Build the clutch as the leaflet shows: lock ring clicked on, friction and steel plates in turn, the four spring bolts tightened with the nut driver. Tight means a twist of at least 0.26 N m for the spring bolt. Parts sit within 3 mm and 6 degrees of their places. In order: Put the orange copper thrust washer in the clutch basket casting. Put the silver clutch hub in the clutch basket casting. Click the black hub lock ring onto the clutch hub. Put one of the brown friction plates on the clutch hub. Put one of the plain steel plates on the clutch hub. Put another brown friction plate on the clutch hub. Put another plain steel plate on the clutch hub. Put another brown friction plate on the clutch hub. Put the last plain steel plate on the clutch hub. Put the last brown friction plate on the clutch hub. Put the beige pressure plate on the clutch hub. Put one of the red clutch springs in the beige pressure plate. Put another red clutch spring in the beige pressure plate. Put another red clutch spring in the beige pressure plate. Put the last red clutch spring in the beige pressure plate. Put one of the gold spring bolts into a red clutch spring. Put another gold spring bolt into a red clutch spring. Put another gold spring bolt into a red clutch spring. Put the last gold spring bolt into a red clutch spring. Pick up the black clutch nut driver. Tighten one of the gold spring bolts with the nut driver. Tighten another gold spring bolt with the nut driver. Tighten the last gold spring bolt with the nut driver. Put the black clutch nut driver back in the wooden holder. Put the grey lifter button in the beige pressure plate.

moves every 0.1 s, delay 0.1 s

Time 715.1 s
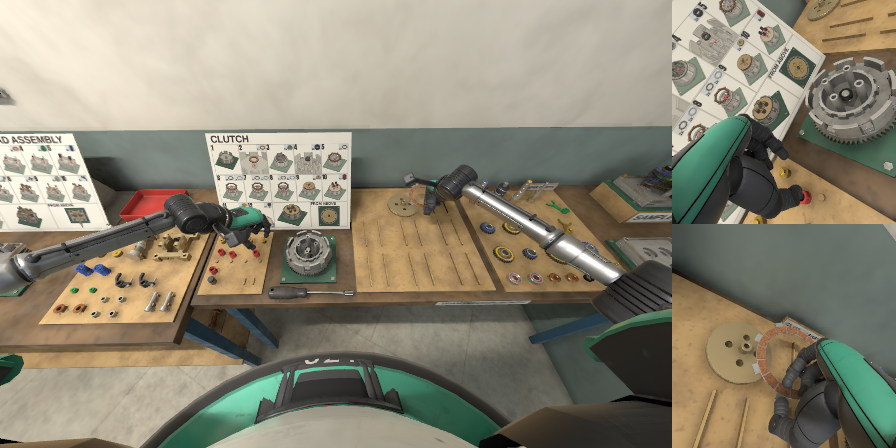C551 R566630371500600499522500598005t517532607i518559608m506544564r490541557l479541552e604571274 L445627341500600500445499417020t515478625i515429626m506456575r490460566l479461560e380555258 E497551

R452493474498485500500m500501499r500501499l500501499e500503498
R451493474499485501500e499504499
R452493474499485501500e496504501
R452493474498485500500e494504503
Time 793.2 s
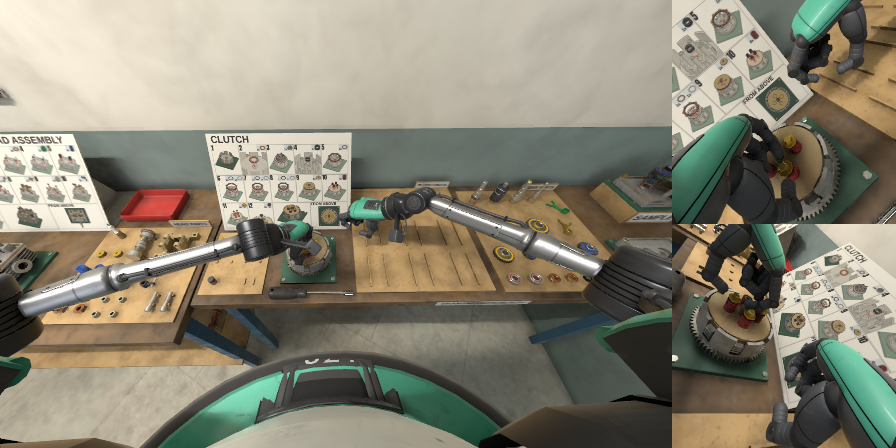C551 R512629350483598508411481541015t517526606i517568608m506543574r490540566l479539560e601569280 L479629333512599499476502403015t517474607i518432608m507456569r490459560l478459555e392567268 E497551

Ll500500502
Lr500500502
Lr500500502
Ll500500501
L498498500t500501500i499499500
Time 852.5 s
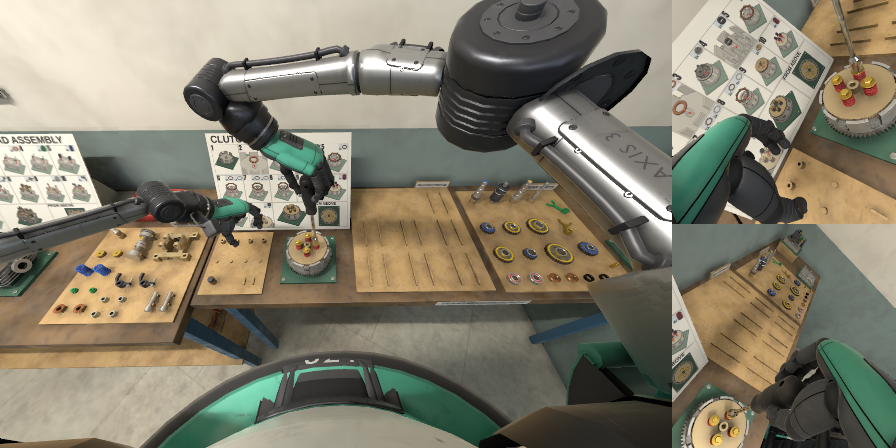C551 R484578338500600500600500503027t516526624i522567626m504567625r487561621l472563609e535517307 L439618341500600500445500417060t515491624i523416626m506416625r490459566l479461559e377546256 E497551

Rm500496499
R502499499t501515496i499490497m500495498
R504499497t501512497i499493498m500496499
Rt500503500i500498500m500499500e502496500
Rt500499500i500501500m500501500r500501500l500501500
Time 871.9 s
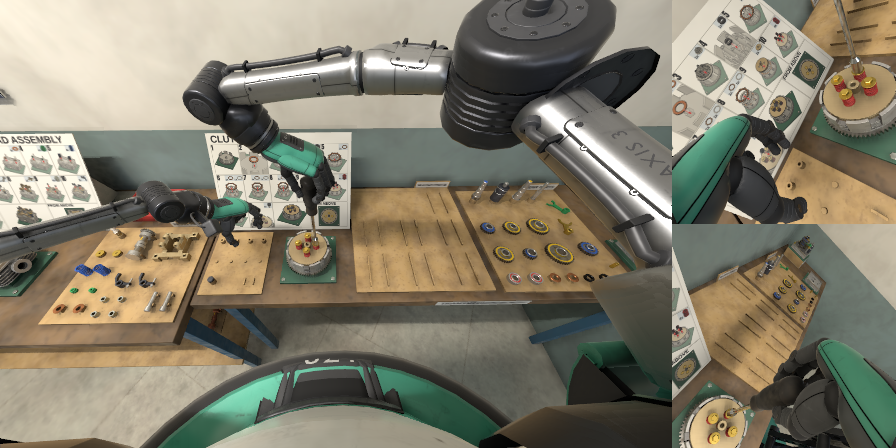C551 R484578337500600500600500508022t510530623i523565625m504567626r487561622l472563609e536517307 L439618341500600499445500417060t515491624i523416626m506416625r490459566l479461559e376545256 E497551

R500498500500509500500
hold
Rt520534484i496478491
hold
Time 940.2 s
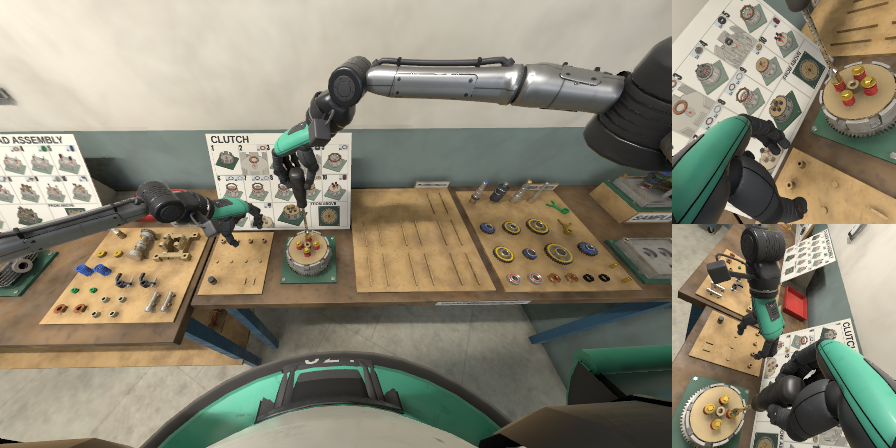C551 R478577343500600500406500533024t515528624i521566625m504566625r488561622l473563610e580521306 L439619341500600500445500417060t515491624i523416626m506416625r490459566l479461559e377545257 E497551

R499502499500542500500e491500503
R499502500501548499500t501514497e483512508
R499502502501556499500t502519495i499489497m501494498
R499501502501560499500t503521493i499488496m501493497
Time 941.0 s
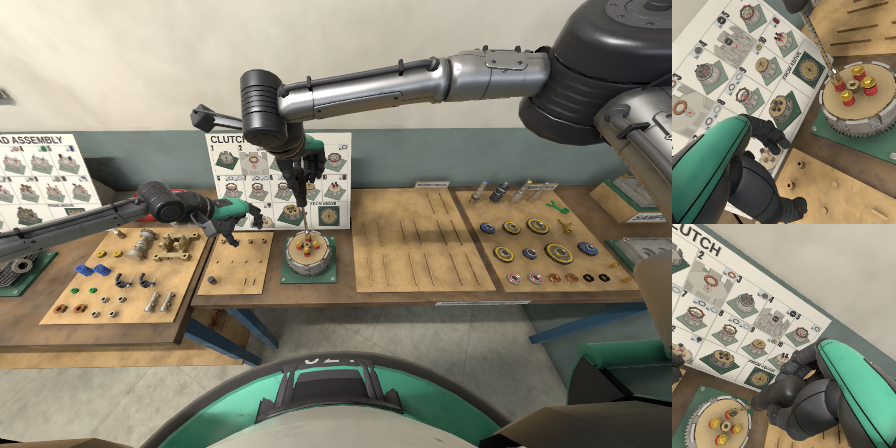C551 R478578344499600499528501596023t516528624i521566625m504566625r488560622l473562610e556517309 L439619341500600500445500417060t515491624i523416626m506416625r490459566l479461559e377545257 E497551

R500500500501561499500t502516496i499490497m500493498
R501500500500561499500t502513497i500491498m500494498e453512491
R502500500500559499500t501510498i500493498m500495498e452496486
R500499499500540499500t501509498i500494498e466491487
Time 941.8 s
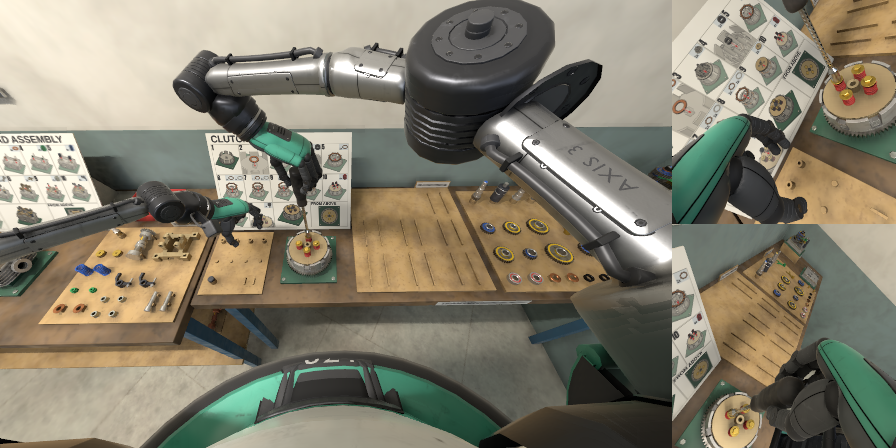C551 R478578344500600501600500503025t516526624i521566625m504566626r488560622l473562609e527519304 L439619341500600499445500417060t515491624i523416626m506416625r490459566l479461559e377545256 E497551

Rt501511497i500494498
Rt501508498
R502500498
R503500497t501505499i499497499m501497499
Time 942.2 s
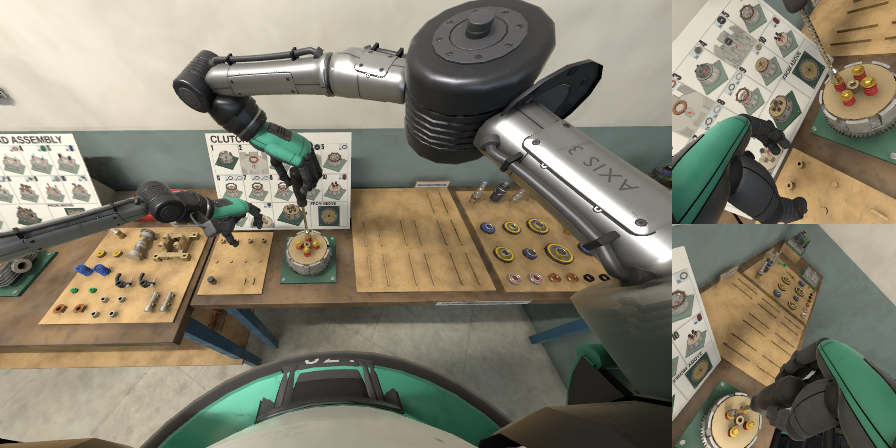C551 R478578344500600500600500503025t516526624i521566625m503566626r488560622l473562609e527519304 L439619341500600499445500417060t515491624i523416626m506416625r490459566l479461559e377545256 E497551

Rt500501500i499500500m500499500
R501500499t500499500i500501500m500501500r500501500l500501500
Rt500499500i500502500m500502500r500502500l500502500
Rt500499500i500502500m500503500r500503500l500503500
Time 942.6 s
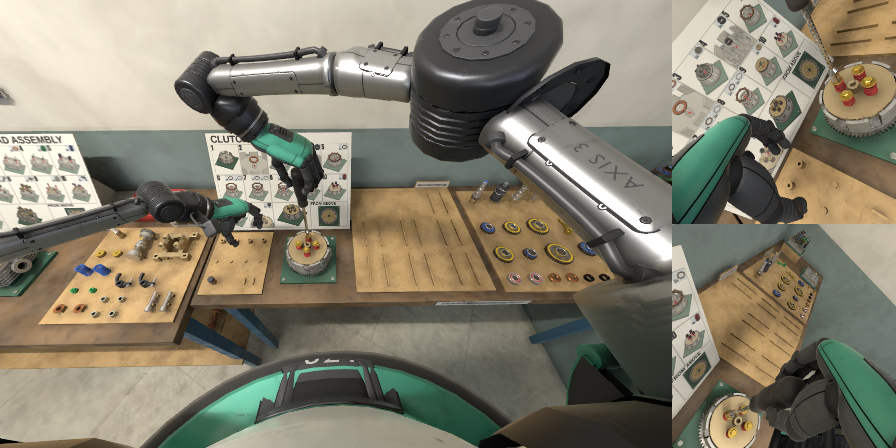C551 R479578343500600501600500503027t516525624i521567625m503566626r488560622l473562609e528519305 L439618341500600500445500417060t515491624i523416626m506416625r490459566l479461559e376545256 E497551

Rt500498500i500503500m500503500r500503500l500503500
Rt500496500i500504500m500505500r500508500l500508500
Rt500497500i500503500r500510500l500510500
Rm500502499
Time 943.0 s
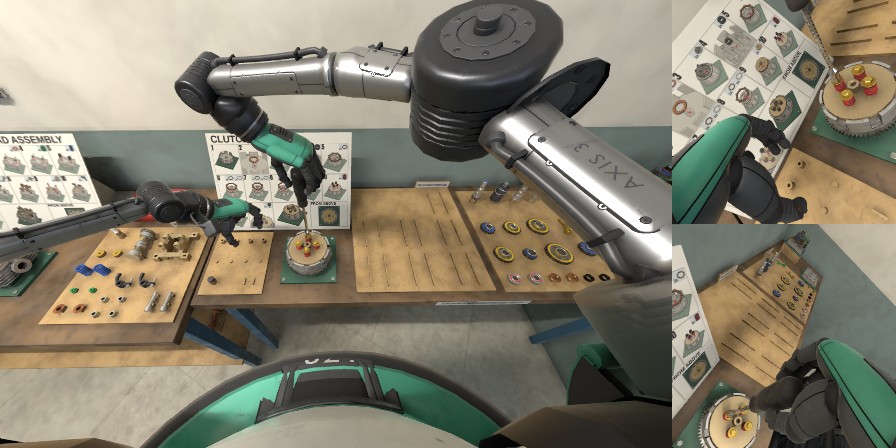C551 R479578343500600500600500503034t516522624i521571625m504571626r488566622l472569610e528519305 L439619341500600499445500417060t515491624i523416626m506416625r490459566l479461559e377545256 E497551

hold
R500500500499491500500t500497500i500503500m500503500r500505500l500504500
R500500500499468500500t500495500i500505500m500505500r500506500l500505500e522501508
R501500501500449500500i500505500e538506513
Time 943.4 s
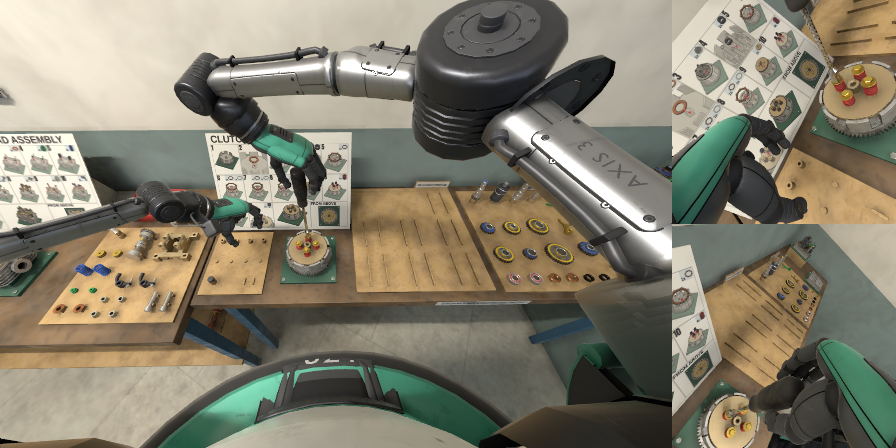C551 R479578343500600500599500514038t515520624i521573625m504573625r488574622l472576610e529518305 L439619341500600499445500417060t515491624i523416626m506416625r490459566l479461559e377545256 E497551

R501499502500441500500e544495510
R501500501500440500500e546484505
R500500500499440500500
R499501499499440500500
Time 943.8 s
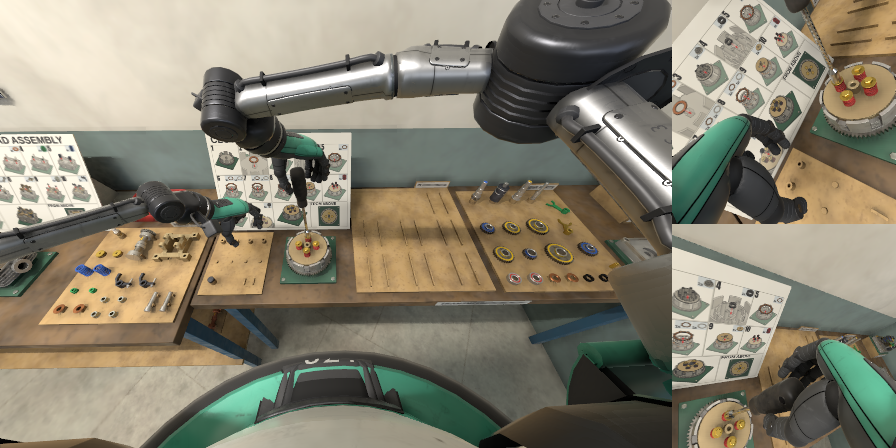C551 R478578344500600500553500585046t515517624i521577625m504577625r488578622l472579610e546516309 L439619341500600500445500417060t515491624i523416626m506416625r490459566l479461559e376545256 E497551

R499500500499440501500
R500500500499441501500
R500501500499442501500e547507492
R500501499499444501500
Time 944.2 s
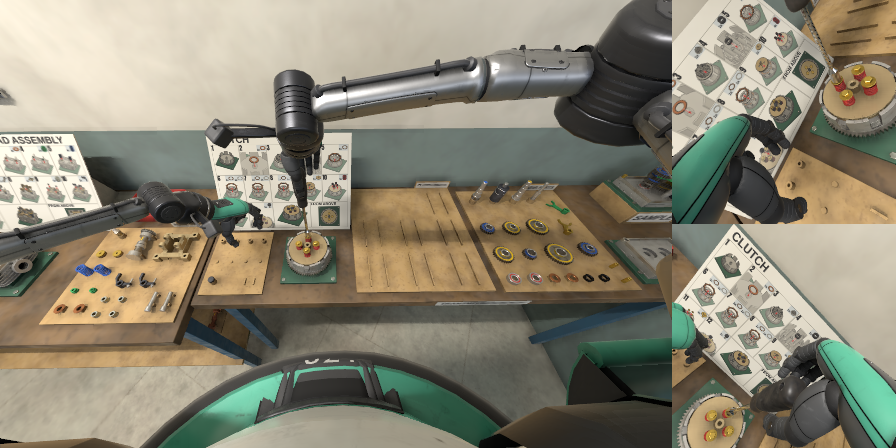C551 R478578343501600500469500595046t515517624i521577625m504577625r488578622l472579610e568516308 L439619341500600499445500417060t515491624i523416626m506416625r490459566l479461559e377545256 E497551

R500500499499449501500
R500499500499454501500
R499500500498456501500
R499500500498456501500
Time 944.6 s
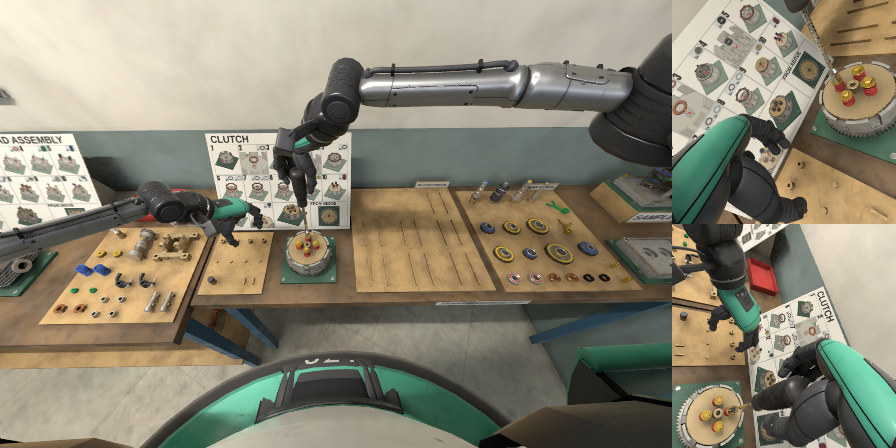C551 R478578343501600501413501550046t515517624i521577625m504577625r488578622l472579610e579521306 L439619341500600500445500417060t515491624i523416626m506416625r490459566l479461559e376545256 E497551

R499500500498455501500e490538505
R500500500498451501500e478541507
R502501499498446501500
R501500499499442501500
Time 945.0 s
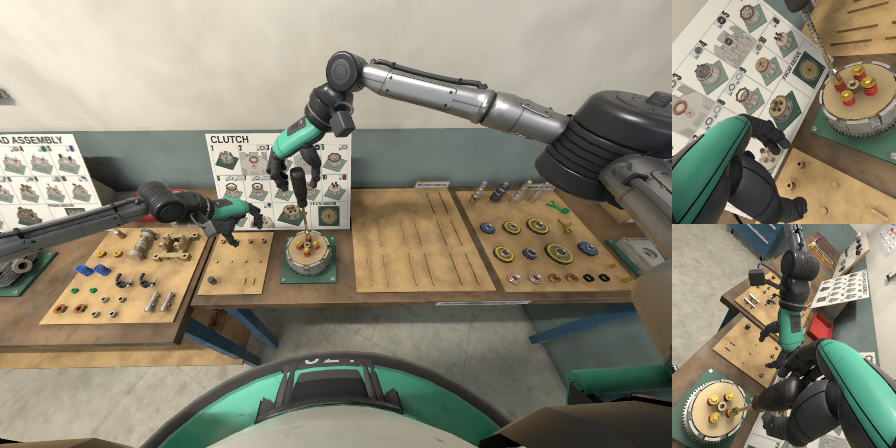C551 R478578343501600500401501483046t515517624i521577625m504577625r488578622l472579610e575534308 L439619341500600500445500417060t515491624i523416626m506416625r490459566l479461559e376545256 E497551

R500499500499440500500t500503500i500499500m500499500r500499500e441496508
R499499500499439500500t500505500i500495500m500495500r500495500l500497500
R500498500499440500500t500506500i500494500m500494500r500494500l500496500e427481497
R500498500499457499500t500510500i500490500m500490500r500490500l500490500
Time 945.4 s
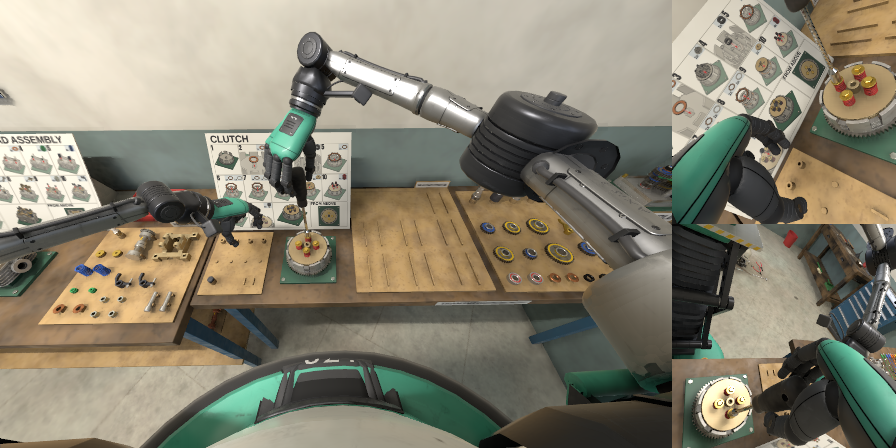C551 R479578343499600500450499413040t515520624i521575625m504574625r488575622l472578610e552536310 L439619341500600499445500417060t515491624i523416626m506416625r490459566l479461559e377545256 E497551

R500496500500481499500t499504500i500495500m500495500r500495500l500490500
Rt499504500i500495500m500495500r500495500l500496500
Rt500508498i500495499m501498499r500495500l500495500
Rt502522493i500489497m501495498
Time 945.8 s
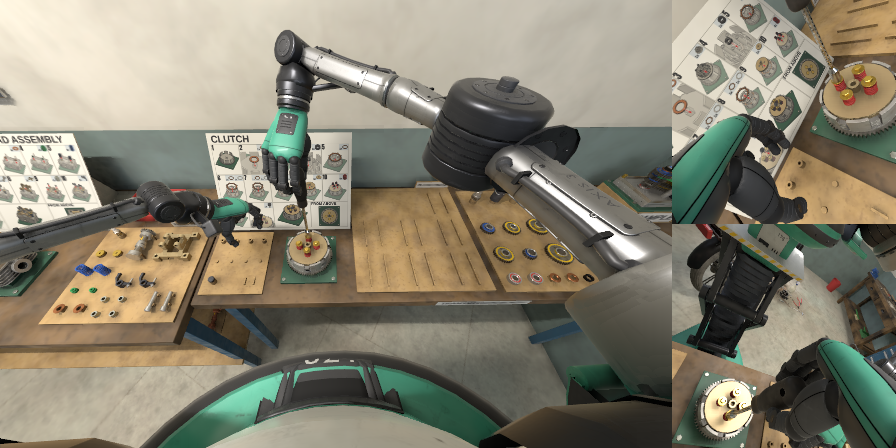C551 R479578343499600499476499403029t515524625i521569626m503568626r488568622l472569610e538532309 L439619341500600499445500417060t515491624i523416626m506416625r490459566l479461559e377545256 E497551

R500499500501501499500t504534486i499483494m501492496
R499500500501518499500t504534486i499481493m500490496
R500501500501541499500i499479493m500488496r500498500l500498500e554504506
R502501499500556500500i499478493
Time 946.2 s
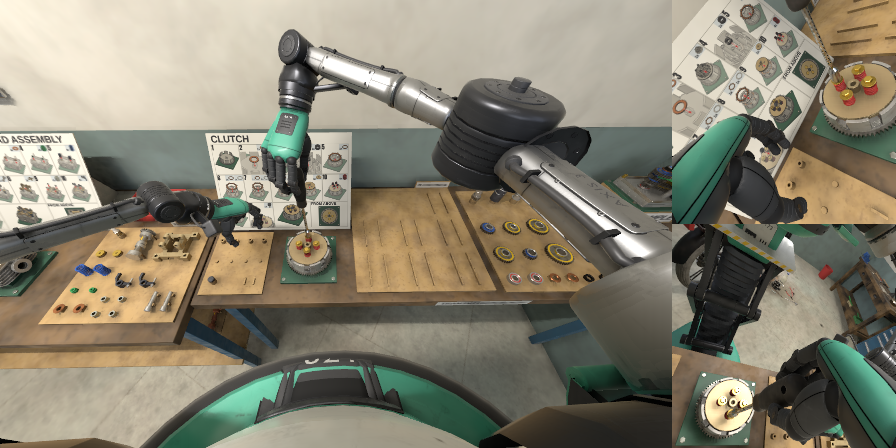C551 R479578343501600501459501409025t515529623i521569625m504568625r488564622l472566610e542532310 L439619341500600499445500417060t515491624i523416626m506416625r490459566l479461559e377545256 E497551

R503501499500561501500t504530488i499479494e572501497
R502501499500561501500t503528489i499480494m501490497
R500501499500559500500t503525491i499483495m501491497e552485489
R498501499501554500500t503522493i499486496m501492498e537473490
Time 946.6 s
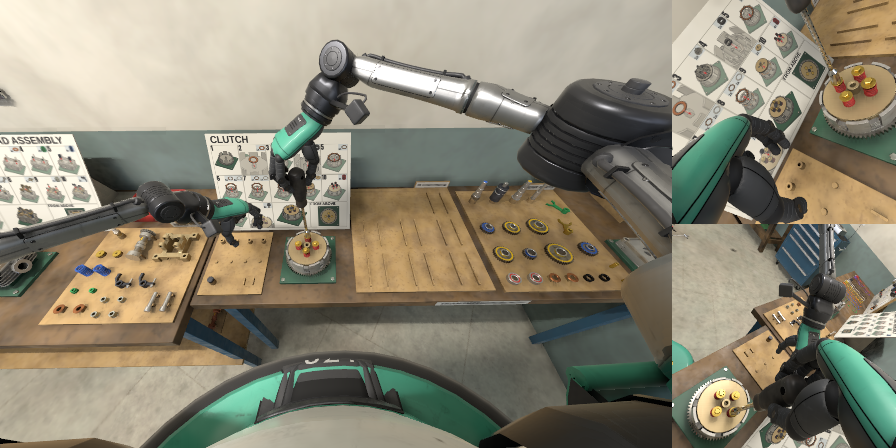C551 R478577343501600500402501482025t515528624i522568625m503567625r488562622l472564610e573530308 L439618341500600499444500417060t515491624i523416626m506416625r490459566l479461559e376545256 E497551

R498501499501548501500t503519494i498487497m501493498
R499501499500544501500t502517495e512467492
R500501500500543500500t502516495i499488497m501494498
R501501500500542499500e495480498
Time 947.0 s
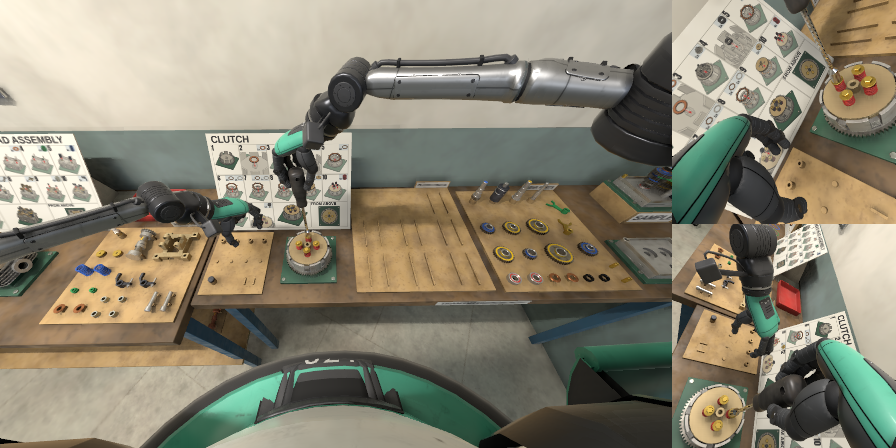C551 R478578343500600500408500540026t516527624i521568626m504567625r488562622l472564610e580520306 L439619341500600500445500417060t515491624i523416626m506416625r490459566l479461559e377545257 E497551

R499502500501542499500e491504504
R499502501501548499500t502519494i499487496m500494498e483512508
R499501501501556499500t503523493i498486496m500493498
R499501501501560499500t503526491i498484495m500492497
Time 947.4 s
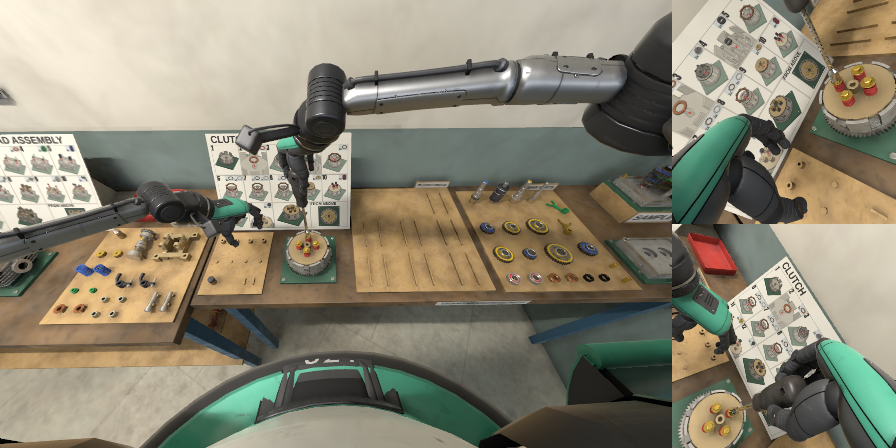C551 R478578343500600499453500588025t516527624i522568625m504567625r488562622l472564610e576518306 L439619341500600499445500417060t515491624i523416626m506416625r490459566l479461559e376545257 E497551

R499500502501561499500t503527490
R499500501501561499500t503526491e442496504
R500500501501561498500m501492498e441498500
R500499501500560498500
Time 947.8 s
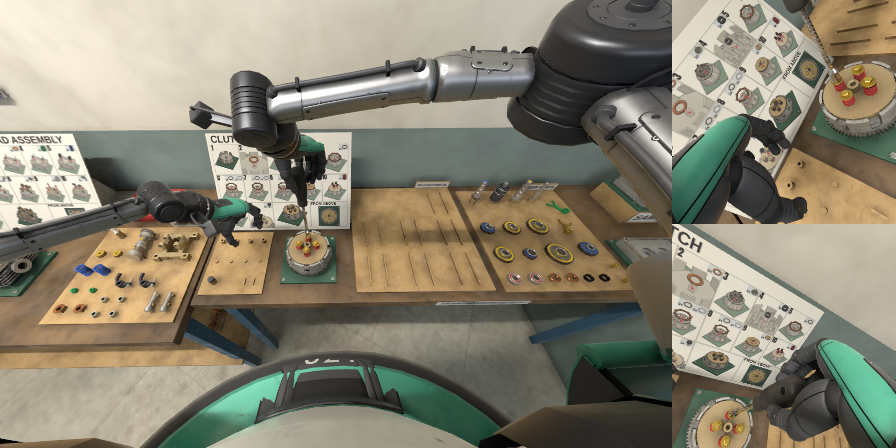C551 R478578344499600500539500592025t516528624i521568625m503567625r488562622l472564610e556517309 L439619341500600499445500417060t515491624i523416626m506416625r490459566l479461559e377545256 E497551

R500499500500560499500t503524492i499485496m501493498
R501500499500561499500t503522493i499486496e451512491
R502500499500559499500t503521494e452496486
R501498499500540499500t502519494i500487496m501494498e467490487
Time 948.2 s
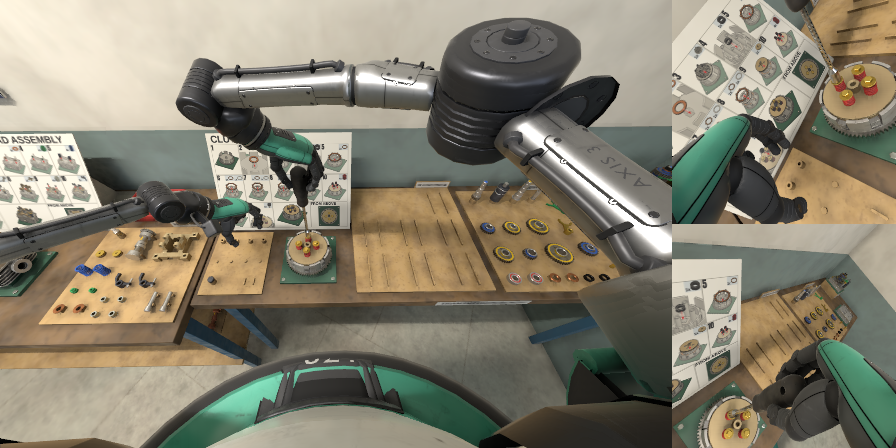C551 R478578344500600500596500528025t516527624i521568625m504567625r488562622l472564610e535521307 L439619341500600499445500417060t515491624i523416626m506416625r490459566l479461559e377545256 E497551

R500498500500517500500i500487497
R500499500t502518495i499488497
hold
hold
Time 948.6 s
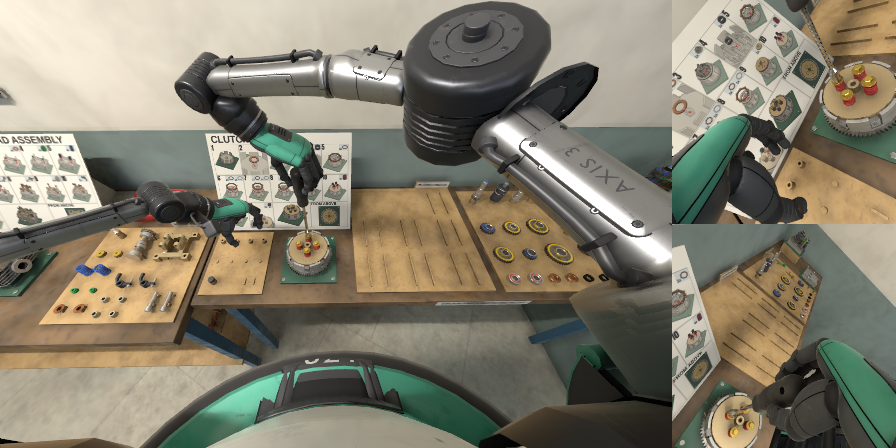C551 R478578344500600500600500503026t516527624i521568626m504567625r488562622l472564610e526519304 L439619341500600499445500417060t515491624i523416626m506416625r490459566l479461559e377545256 E497551

R501499499
R501499497t501516495i499489497m500495498
Rt501507498i500496499m500498499
Rt500499500i500501500m500501500
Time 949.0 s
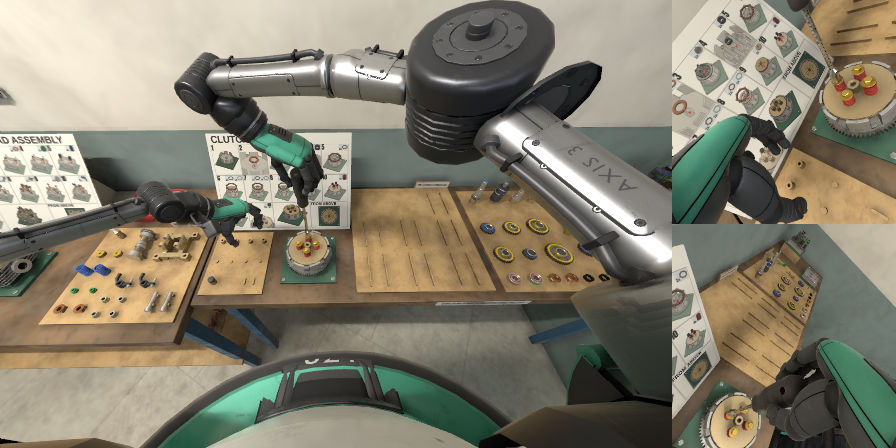C551 R478578343500600500600500504026t516527624i521568626m504567625r488562622l472564610e527519304 L439619341500600499445500417060t515491624i523416626m506416625r490459566l479461559e377545256 E497551

Rt500499500i500501500r500501500l500501500
Rt500498500i500502500m500502500r500503500l500503500
Rt500498500i500502500m500502500r500504500l500504500
Rt500497500i500504500m500504500r500504500l500504500
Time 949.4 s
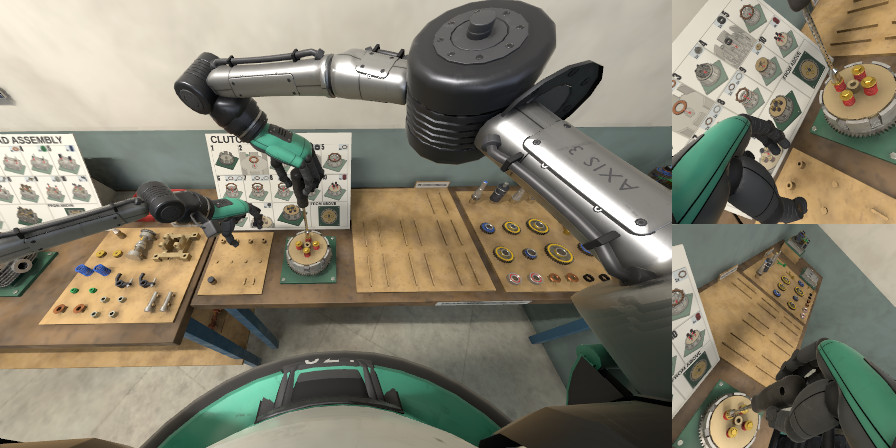C551 R478578343500600500600500504030t516525624i521571626m504569625r488564622l472566610e527519304 L439619341500600499445500417060t515491624i523416626m506416625r490459566l479461559e377545256 E497551

Ri500503500r500503500l500503500
Rt500498500i499500500m500502500r500507500l500507500
Ri500499500
R501500500500499500500t499498500i500499500m500501500r500506500l500506500
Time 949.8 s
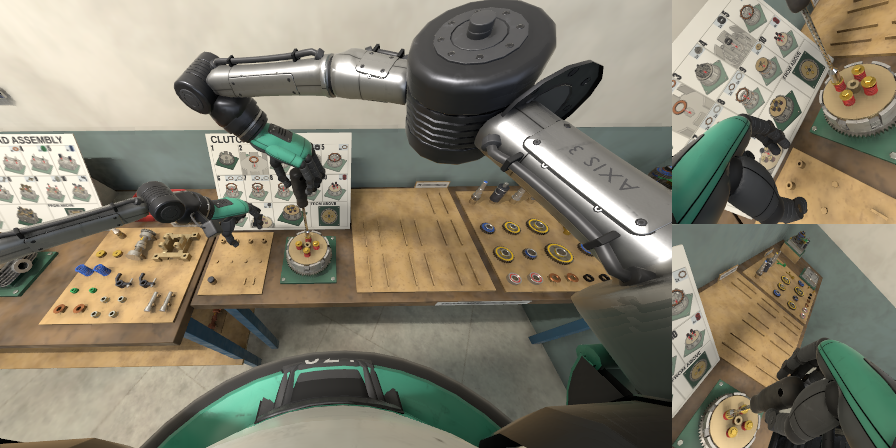C551 R478578343500600500600500504036t516522624i521573626m504572626r488571622l472573610e527519304 L439619341500600499445500417060t515491624i523416626m506416625r490459566l479461559e377545256 E497551

R501501500500480500500t499494500i500505500m500505500r500507500l500507499e515501506
R501501500499457500500e532505512
R500500500500443500500
R500499500500440501500
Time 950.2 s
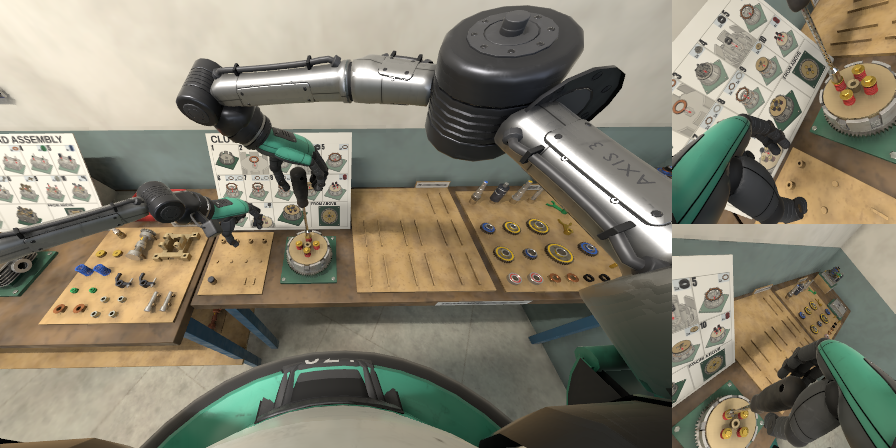C551 R479578343500600499590500543045t515517624i521577626m504577626r488577622l472579609e534520307 L439619341500600499445500417060t515491624i523416626m506416625r490459566l479461559e377545256 E497551

R501500499499440500500
R501500499499441500500
R500500499499440501500
R500501499499440501500e554500495
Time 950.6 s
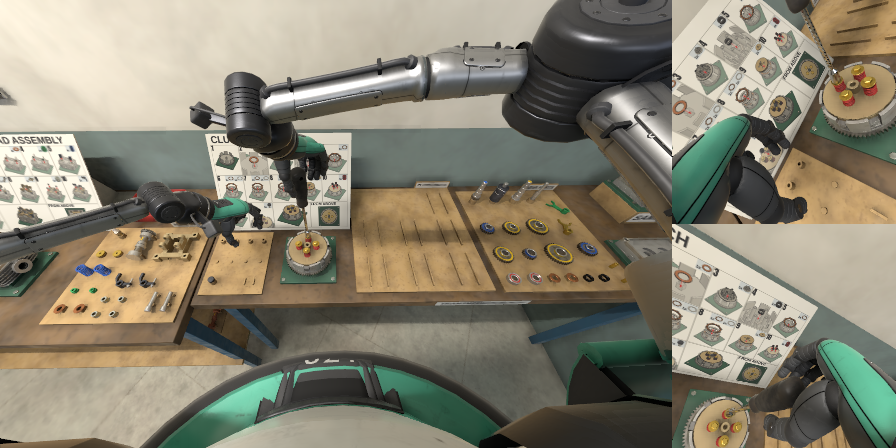C551 R478578343500600500512500599046t515516624i521578626m504577626r488578622l472580609e560516309 L439619341500600500445500417060t515491624i523416626m506416625r490459566l479461559e377545257 E497551

R500501499499441501500
R500500499499442501500
R500500500499447501500e534509492
R501500500499453501500
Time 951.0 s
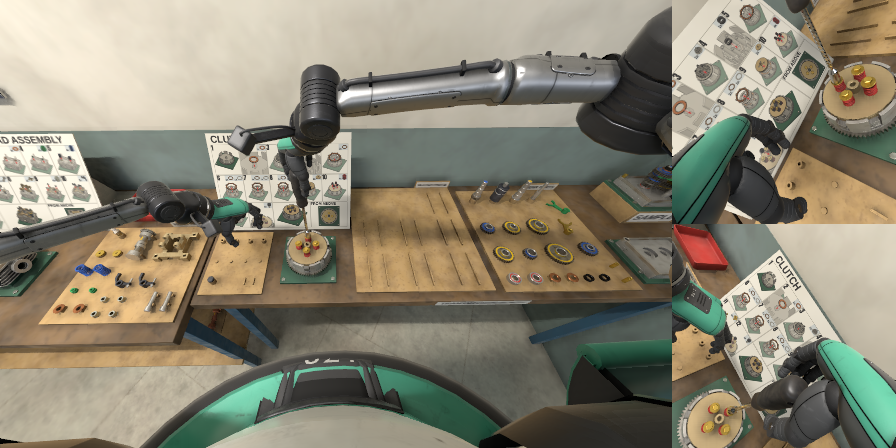C551 R478578343501600500434501575046t515516624i521578626m504577626r488578622l472580609e577519306 L439618341500600500445500417060t515491624i523416626m506416625r490459566l479461559e376545256 E497551

R500499501499457501500
R500500501498457502500
R500500500498457501500
R500500500499456501500e486540506
